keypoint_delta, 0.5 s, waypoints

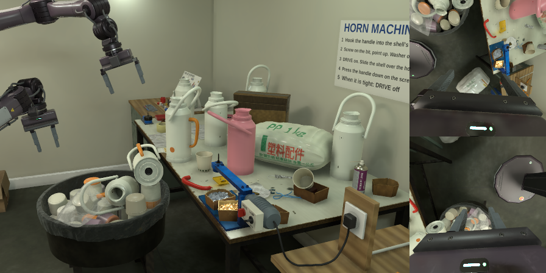R -551 435 1280, 17 99 3, -91 16 -39, 50. L -283 238 1390, 31 95 1, 95 -31 1, 110. Base. Camera 712, 0 30 95, 100 0 0

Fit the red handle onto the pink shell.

R500500500499500501499500501 L500500501 B519494507
